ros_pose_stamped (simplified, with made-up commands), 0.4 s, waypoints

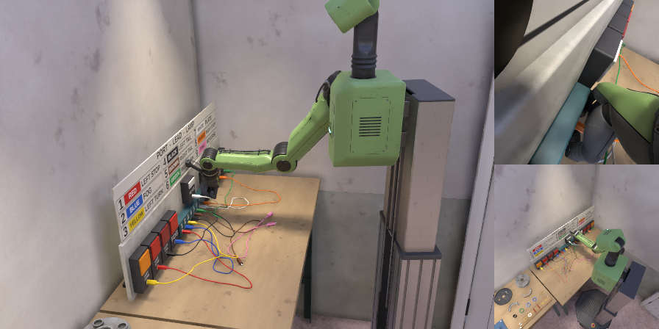R 572 -390 46, 24 29 -93, -14 -93 -33, 14, tips 17 27 106, 17 70 107, 6 43 72, -10 41 64. Base. Camera 309 1197 877, 5 -92 -39, -100 -3 -4
pose: {position: {x: 0.5721, y: -0.3896, z: 0.0464}, orientation: {x: -0.977, y: 0.089, z: -0.106, w: 0.159}}
gripper: {position: 0.0144}
thumb: {thumb_x: 0.0171, thumb_y: 0.0273, thumb_z: 0.1064}
index: {index_x: 0.0169, index_y: 0.0702, index_z: 0.1069}
middle: {middle_x: 0.0060, middle_y: 0.0432, middle_z: 0.0725}
ring: {ring_x: -0.0100, ring_y: 0.0406, ring_z: 0.0644}
base: {forward: 0.0000, left: 0.0000, turn_left: 0.000}

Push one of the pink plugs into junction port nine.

pose: {position: {x: 0.5623, y: -0.3944, z: 0.0629}, orientation: {x: -0.980, y: 0.088, z: -0.104, w: 0.147}}
gripper: {position: 0.0133}
thumb: {thumb_x: 0.0171, thumb_y: 0.0273, thumb_z: 0.1063}
index: {index_x: 0.0169, index_y: 0.0672, index_z: 0.1079}
middle: {middle_x: 0.0066, middle_y: 0.0433, middle_z: 0.0744}
ring: {ring_x: -0.0101, ring_y: 0.0400, ring_z: 0.0660}
